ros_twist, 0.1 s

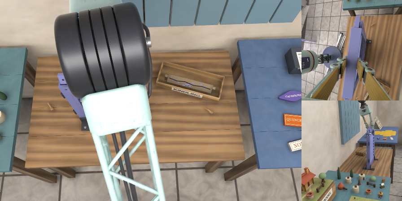R 735 58 456, -28 15 -95, 93 -18 -31, 35. Camera 215 -14 1428, 36 -8 -93, -22 -98 0

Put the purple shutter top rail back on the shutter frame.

twist: {linear: {x: -0.004, y: 0.007, z: -0.019}, angular: {x: -0.08, y: 0.01, z: -0.09}}
gripper: {position: 0.000}
